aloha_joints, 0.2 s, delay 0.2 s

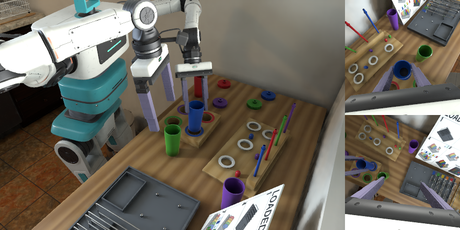R joints 140 54 -114 111 -66 90 52, 422 -251 1147, 18 1 -98, 1 -100 -1, 128. L joints 103 31 -103 110 -92 52 21, 468 -14 998, 24 -44 -86, -87 -49 0, 59. Torso joints 385. Base. Camera 619 -782 1578, -24 75 -62, 95 31 1
[1.799, 0.542, -1.796, 1.922, -1.599, 0.903, 0.360, 0.46, 2.436, 0.943, -1.982, 1.941, -1.151, 1.574, 0.910, 1.00, 0.385, 0.000, 0.000, 0.000]

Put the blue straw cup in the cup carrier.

[1.778, 0.543, -1.809, 1.924, -1.629, 0.886, 0.367, 0.38, 2.436, 0.943, -1.982, 1.941, -1.151, 1.574, 0.910, 1.00, 0.385, 0.000, 0.000, 0.000]
